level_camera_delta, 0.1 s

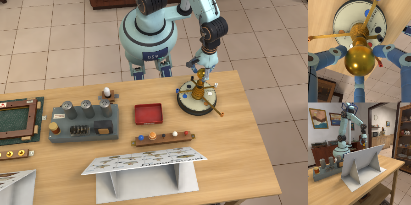R 209 919 713, 0 100 0, -4 0 100, 47, tips 0 -31 147, 28 16 147, -28 16 147. Base. Camera 1128, 0 85 52, 100 0 0

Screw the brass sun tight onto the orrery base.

R500501500500507500483t500512494i483489492m517491492
